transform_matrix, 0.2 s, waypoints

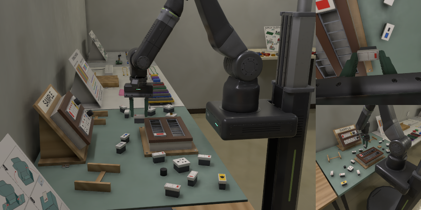R 469 -21 114, 0 -1 -100, 99 -12 0, 44. Base. Camera 552 1292 544, -11 -95 -29, -99 12 -1
matrix: 0.117 0.993 0.002 0.469 0.993 -0.117 -0.006 -0.021 -0.006 0.003 -1.000 0.114; gripper: 0.044
base: 0.000 0.000 0.000

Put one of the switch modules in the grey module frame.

matrix: 0.053 0.999 0.000 0.433 0.999 -0.053 0.002 0.027 0.002 0.000 -1.000 0.113; gripper: 0.034
